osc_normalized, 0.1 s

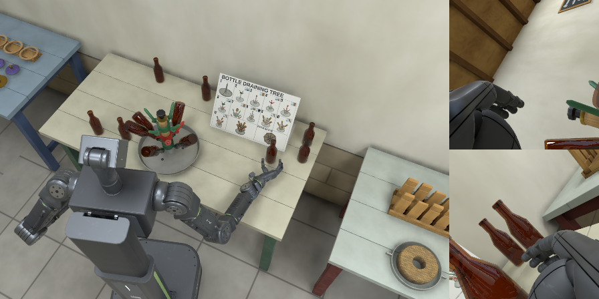R 501 -544 70, 100 3 -7, 3 -100 1, 70, tips 13 -2 104, 18 80 106, 3 81 105, -10 81 103, -23 82 89. L 366 141 246, 95 -31 -4, 14 55 -82, 81, tips 13 11 103, 17 -88 105, 3 -90 105, -10 -90 102, -24 -88 86. Base. Camera -518 -479 1727, 54 9 -84, 14 -99 -1

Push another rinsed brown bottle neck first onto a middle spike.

[0.058, 0.002, -0.001, 0.000, 0.000, 0.000, -0.71, 0.000, 0.000, 0.000, 0.000, -0.007, 0.001, 0.000, -0.009, 0.000, 0.000, 0.000, 0.000, 0.000, 0.000, 0.000, 0.000, 0.000, 0.000, 0.000, 0.000, 0.000, -1.00, 0.000, 0.000, 0.000, 0.000, 0.000, 0.000, 0.000, 0.000, 0.000, 0.000, 0.000, 0.000, 0.000, 0.000, 0.000, 0.000, 0.000, 0.000]
